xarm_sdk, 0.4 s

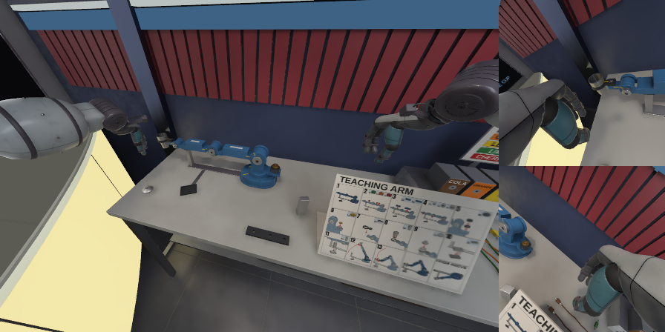R 657 -381 1172, 0 0 -100, 100 -1 0, 37, tips 21 29 153, 30 86 154, 5 87 154. L 829 550 1045, 4 -1 -100, -87 -50 -3, 29, tips 22 -35 153, 30 -83 154, 6 -86 154. Base. Head 3 39. Camera 186 5 1482, 78 4 -63, 5 -100 0
right.set_servo_cartesian([656.7, -381.5, 1171.6, 179.9, -0.1, 89.2])
right.set_gripper_position(262)
right.move_thumb(21.1, 29.4, 153.3)
right.move_index(30.0, 86.0, 154.4)
right.move_middle(5.3, 86.7, 154.2)
left.set_servo_cartesian([829.0, 549.9, 1045.4, -178.5, -1.6, -60.3])
left.set_gripper_position(206)
left.move_thumb(21.7, -35.0, 152.7)
left.move_index(29.6, -82.8, 154.1)
left.move_middle(5.8, -85.6, 154.1)
base.move(0.0, 0.0, 0.0)
head.move(3.0, 39.0)

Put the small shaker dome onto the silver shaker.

right.set_servo_cartesian([657.2, -381.6, 1171.0, 179.9, 0.0, 89.2])
right.set_gripper_position(264)
right.move_thumb(21.3, 29.4, 153.4)
right.move_index(29.8, 86.3, 154.4)
right.move_middle(5.2, 87.2, 154.0)
left.set_servo_cartesian([763.2, 558.3, 965.8, -179.5, -0.2, -58.0])
left.set_gripper_position(230)
left.move_thumb(20.9, -31.5, 153.5)
left.move_index(29.6, -83.8, 155.0)
left.move_middle(6.0, -84.5, 154.1)
